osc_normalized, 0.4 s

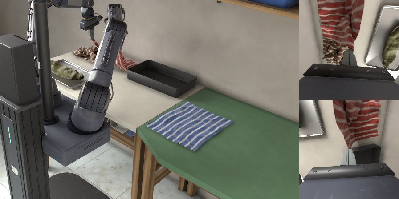R 566 139 172, 17 0 -98, 98 0 17, 1. L 562 359 173, 18 0 -98, -98 -1 -18, 1. Base. Camera -837 -1174 919, 69 53 -49, 63 -77 7

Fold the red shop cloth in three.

[-0.076, -0.015, 0.276, -0.002, -0.294, 0.004, 1.00, -0.066, -0.002, 0.278, 0.010, -0.280, -0.010, 0.99, 0.000, 0.000, 0.000]
